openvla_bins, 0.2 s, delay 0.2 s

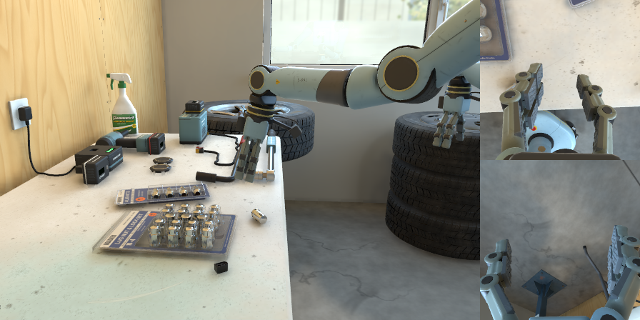R 630 -49 1197, 0 96 28, -76 18 -62, 104. L 15 34 980, -21 93 30, 16 -27 95, 42. Camera 1135, 0 -96 -28

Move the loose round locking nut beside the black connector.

128 128 128 128 128 128 255 132 130 117 131 158 141 103
